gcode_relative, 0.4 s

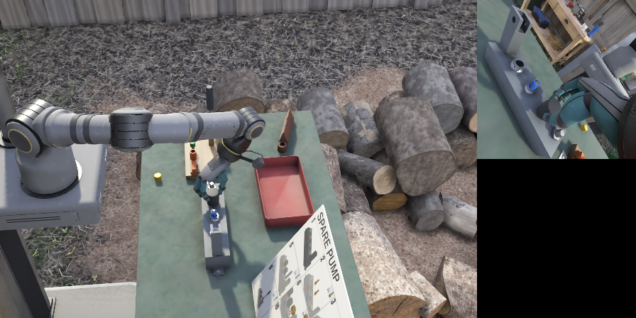R 456 -18 86, -1 1 -100, -94 -34 1, 24, tips 14 21 104, 21 58 105, 5 58 105. Base. Camera 453 -1074 1194, 5 73 -68, 100 -8 -1

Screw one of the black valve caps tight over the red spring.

G91 G1 X-0.5 Y0.6 Z-0.2 A0.1 B-0.4 C8.8 S11.2
M100 (thumb) -1.0 -16.6 5.0
M100 (index) 2.0 10.8 3.1
M100 (middle) 0.0 9.2 3.3
